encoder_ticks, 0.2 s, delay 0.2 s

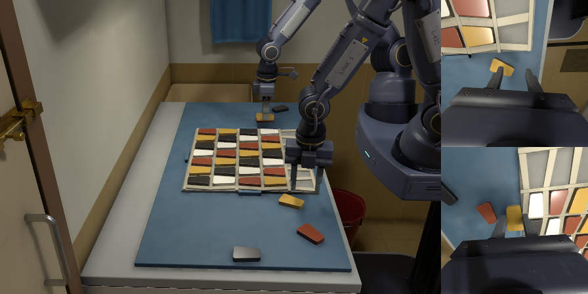R joints -16 39 -19 105 -14 38 13, 457 -200 70, 0 -1 -100, 2 100 -1, 35. L joints -21 31 -29 122 -10 29 86, 374 226 65, 0 -1 -100, -99 13 0, 48. Torso joints 540. Base. Camera 533 1101 650, 5 -88 -48, -100 -5 -2
1870,2488,1837,3247,1884,2484,2199,35,1810,2405,1714,3439,1934,2373,3032,48,540,0,0,2048

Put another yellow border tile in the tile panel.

1694,2484,1829,3385,1885,2410,2368,0,1927,2396,1600,3379,2059,2391,3170,48,540,0,0,2048
